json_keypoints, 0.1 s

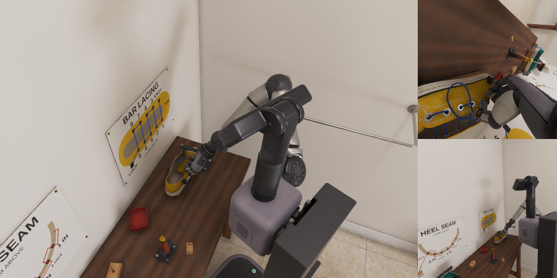R 443 -57 119, 78 16 -61, -47 79 -39, 4, tips 14 27 90, 15 52 92, 5 36 62, -8 34 56. Base. Camera -161 426 1098, 48 -49 -73, -71 -71 0
{"arm": {"points": [349.9, -75.9, 191.5, 449.1, -66.6, 123.5, 437.7, -47.2, 113.9], "thumb": [14.5, 27.0, 90.3], "index": [15.0, 52.0, 91.5], "middle": [5.5, 36.3, 62.0], "ring": [-8.3, 33.5, 55.6]}, "base": [0.0, 0.0, 0.000]}

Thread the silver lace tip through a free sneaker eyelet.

{"arm": {"points": [351.6, -75.2, 190.8, 451.0, -66.1, 122.9, 439.3, -46.2, 113.1], "thumb": [14.1, 26.6, 91.0], "index": [14.8, 52.5, 92.1], "middle": [5.5, 36.3, 62.1], "ring": [-8.4, 33.7, 55.3]}, "base": [-0.2, -0.1, 0.000]}
